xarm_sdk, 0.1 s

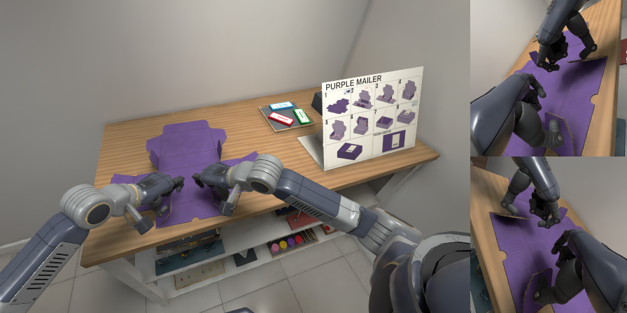R 468 -22 46, 15 15 -98, 69 69 21, 29, tips 20 17 107, 16 78 108, 6 44 74, -10 40 66, -21 39 59. L 469 88 46, 15 -15 -98, -69 69 -21, 29, tips 20 -17 107, 16 -78 108, 6 -43 74, -10 -40 66, -21 -39 60. Base. Head -13 46. Camera 112 -18 570, 67 -15 -72, -22 -98 0
right.set_servo_cartesian([468.3, -21.8, 45.7, 167.6, -0.2, 135.2])
right.set_gripper_position(258)
right.move_thumb(20.0, 16.6, 106.6)
right.move_index(16.1, 78.0, 107.6)
right.move_middle(6.2, 43.6, 74.4)
right.move_ring(-9.8, 40.0, 65.8)
right.move_little(-21.2, 39.0, 59.4)
left.set_servo_cartesian([468.5, 88.5, 45.9, -167.6, -0.2, -135.2])
left.set_gripper_position(253)
left.move_thumb(19.6, -17.2, 106.6)
left.move_index(16.1, -78.0, 107.7)
left.move_middle(6.1, -43.5, 74.3)
left.move_ring(-9.8, -39.9, 66.1)
left.move_little(-21.3, -39.0, 59.5)
base.move(0.0, 0.0, 0.0)
head.move(-12.8, 46.1)

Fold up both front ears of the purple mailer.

right.set_servo_cartesian([469.3, -10.1, 24.4, 165.6, 0.2, 131.7])
right.set_gripper_position(268)
right.move_thumb(18.2, 14.7, 106.2)
right.move_index(15.4, 77.6, 107.5)
right.move_middle(6.2, 43.6, 74.5)
right.move_ring(-9.8, 40.0, 65.7)
right.move_little(-21.0, 39.0, 59.5)
left.set_servo_cartesian([469.5, 77.3, 24.6, -165.4, -0.1, -131.2])
left.set_gripper_position(266)
left.move_thumb(17.9, -14.8, 106.4)
left.move_index(16.0, -78.0, 107.9)
left.move_middle(6.1, -43.5, 74.7)
left.move_ring(-9.9, -40.4, 66.1)
left.move_little(-20.7, -39.0, 59.6)
base.move(-0.1, -0.2, 0.0)
